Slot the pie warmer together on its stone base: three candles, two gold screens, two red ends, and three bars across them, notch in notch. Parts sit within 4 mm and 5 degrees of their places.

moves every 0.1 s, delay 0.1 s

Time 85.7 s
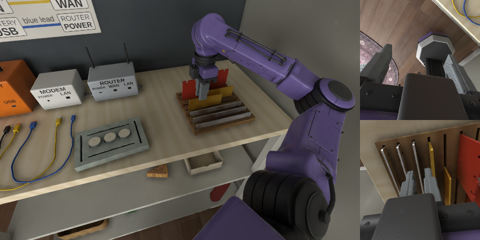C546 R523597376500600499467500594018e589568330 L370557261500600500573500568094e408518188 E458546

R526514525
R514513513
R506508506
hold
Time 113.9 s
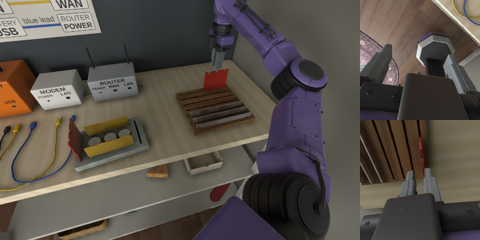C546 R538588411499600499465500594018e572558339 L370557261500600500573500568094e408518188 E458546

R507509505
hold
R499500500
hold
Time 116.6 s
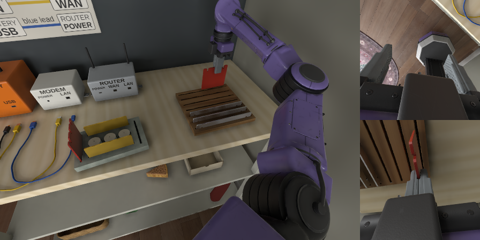C546 R537593410500600500464500593004e574560338 L370557261500600500573500568094e408518188 E458546

R465492471499479500500e503502498
R465495471499478500500
R465497471499478500500
R464497471500478501500
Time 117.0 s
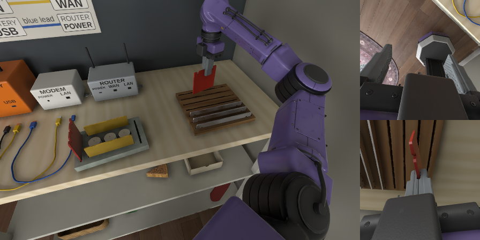C546 R525590400501600500441500581004e576560338 L370557261500600500573500568094e408518188 E458546

R464498471500478501500
R464498471500478500500
R465498471499478500500
R465498471499478500500
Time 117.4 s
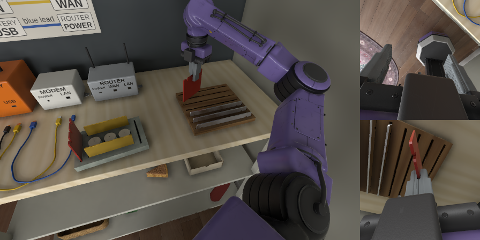C546 R512590389501600501421500561004e575560338 L370557261500600500573500568094e408518188 E458546

R465498471499478500500
R465498471500478500500e487498505
R465498471500478500500e485499506
R465498471500478501500
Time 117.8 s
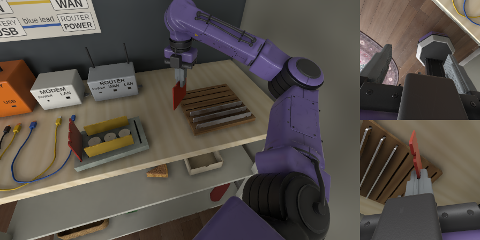C546 R499589378501600501407500537004e570558339 L370557261500600500573500568094e408518188 E458546

R465498471499478501500
R465498471499479501500
R465498471500478500500
R465499471500478500500
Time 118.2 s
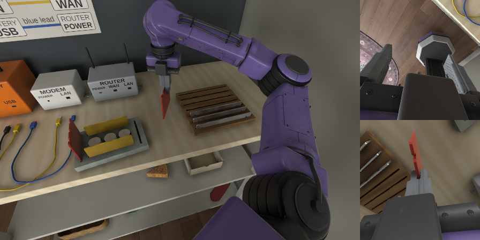C546 R487589368500600500401500511004e564557341 L370557261500600500573500568094e408518188 E458546

R465499471500478500500
R465500472500479500500e473500505
R465501472500479501500e474500504
R466505472500479501500e473502504
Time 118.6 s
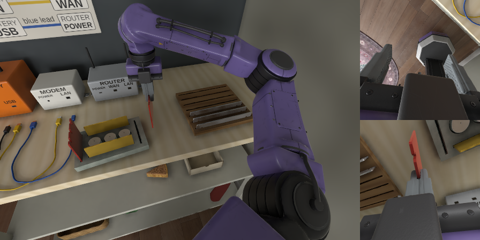C546 R474588357501600500401501483004e555554343 L370557261500600500573500568094e408518188 E458546

R469507474500480500500e475502503
R476512480500486500500e479506503
R485514487e488506502
R493511494499498501500
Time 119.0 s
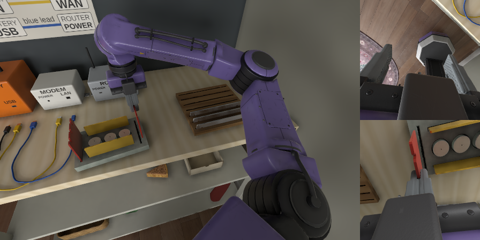C546 R463592348500600500408501461004e545556344 L370557261500600500573500568094e408518188 E458546

hold
hold
hold
hold
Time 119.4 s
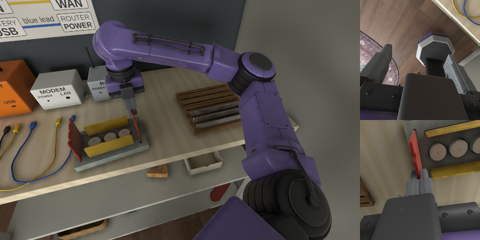C546 R463594347500600500408500461004e545557344 L370557261500600500573500568094e408518188 E458546

hold
R500501500
R500503500501499500500
R500505500
R500506500
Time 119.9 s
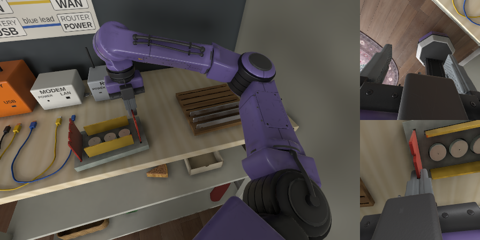C546 R463595347500600500408500461004e545557344 L370557261500600500573500568094e408518188 E458546

R500506500
R501506500
R500506500
R500506500
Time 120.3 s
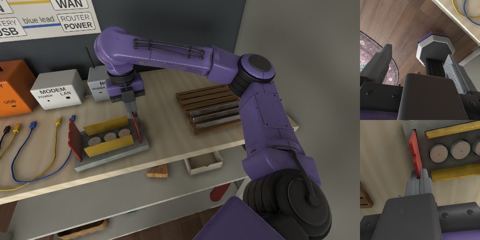C546 R463597347500600500408500460004e545558344 L370557261500600500573500568094e408518188 E458546

R500506500
R500506500
R500504500
hold
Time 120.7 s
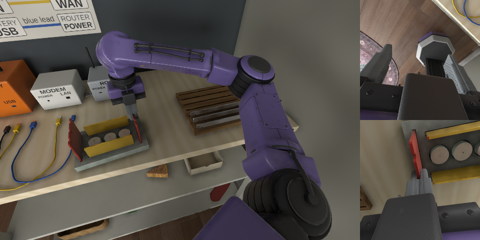C546 R463599348500600500408500460004e546559345 L370557261500600500573500568094e408518188 E458546

hold
R500501500500500500514
hold
hold
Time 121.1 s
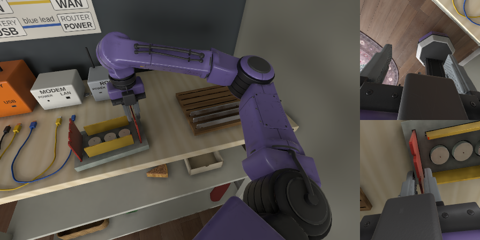C546 R463600348500600500408500460018e545559345 L370557261500600500573500568094e408518188 E458546

hold
R500497499
R500487499
R502476500500501500500
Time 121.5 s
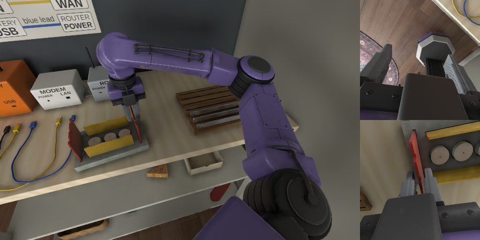C546 R463599347500600500408500460018e546559345 L370557261500600500573500568094e408518188 E458546

R511472502500503500500
R522476503500507500500
R531486504500513500500
R534495504500519500500e532500496
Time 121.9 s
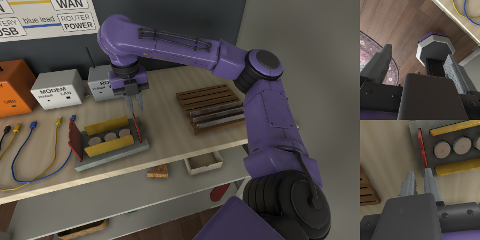C546 R468590348500600501406500465018e548555344 L370557261500600500573500568094e408518188 E458546

R535502504500522499500e532504496
R535504505500523499500e532506495
R535505505499523499500
R535506504499523500500
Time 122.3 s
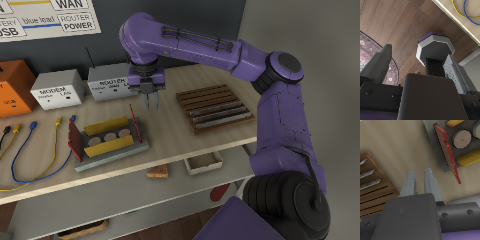C546 R480591350500600501400500492018e560556342 L370557261500600500573500568094e408518188 E458546

R535507504499523500500
R535507504500523499500
R534507504500523499500
R534507504500523499500
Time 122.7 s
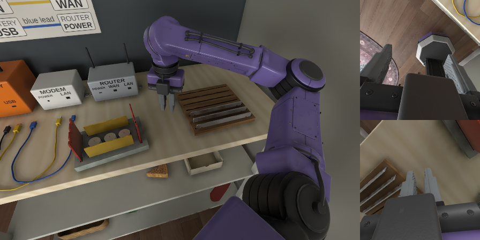C546 R493593352500600500402500521018e572558339 L370557261500600500573500568094e408518188 E458546

R534507504500523500500
R534506505500522500500
R534507505500522499500
R534507504499522499500
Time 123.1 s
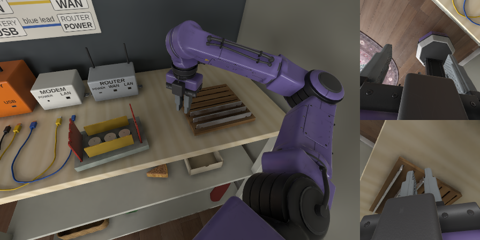C546 R505595354499600501412499547018e582563335 L370557261500600500573500568094e408518188 E458546

R534507504499523499500
R534507504500523500500
R534508504500523500500
R534509504500523499500
